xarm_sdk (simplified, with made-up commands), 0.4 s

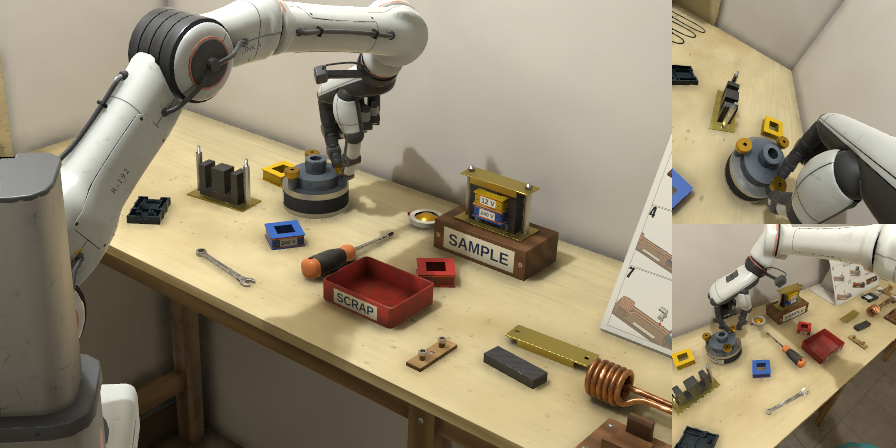R 643 -423 86, 1 -1 -100, 94 34 0, 8, tips 22 47 177, 22 88 178, 10 64 89, -14 61 79, -31 60 72. Base. Camera -1066 -262 799, 90 -8 -43, -8 -100 1
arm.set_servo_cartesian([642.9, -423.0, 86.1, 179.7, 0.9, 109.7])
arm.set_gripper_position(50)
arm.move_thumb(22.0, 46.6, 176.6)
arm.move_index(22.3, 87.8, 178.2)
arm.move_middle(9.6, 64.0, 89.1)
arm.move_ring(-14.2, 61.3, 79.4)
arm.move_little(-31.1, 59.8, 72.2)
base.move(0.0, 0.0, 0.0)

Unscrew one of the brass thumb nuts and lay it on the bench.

arm.set_servo_cartesian([642.4, -422.2, 86.1, 179.7, 0.3, 113.7])
arm.set_gripper_position(0)
arm.move_thumb(22.1, 59.1, 173.5)
arm.move_index(24.2, 74.9, 174.4)
arm.move_middle(9.5, 63.4, 88.9)
arm.move_ring(-14.4, 61.7, 79.0)
arm.move_little(-30.4, 59.8, 72.2)
